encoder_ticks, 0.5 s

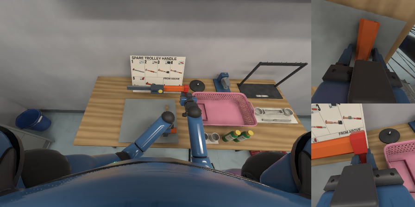R joints -3 -8 113 -2 -43 4, 578 -195 176, 88 2 -47, 1 -100 -3, 22. L joints -45 7 90 0 -97 -44, 364 -65 22, 0 0 -100, -100 -2 0, 61. Torso joints 787. Base. Head 1 59. Camera 99 1 847, 51 1 -86, 1 -100 0
2013,1954,3333,2022,1562,2097,22,1540,2124,3073,2049,947,1544,61,787,0,0,2048,2056,2722

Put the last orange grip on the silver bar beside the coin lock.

2018,1951,3336,2039,1566,2098,0,1540,2124,3073,2050,947,1544,11,787,0,0,2048,2054,2722
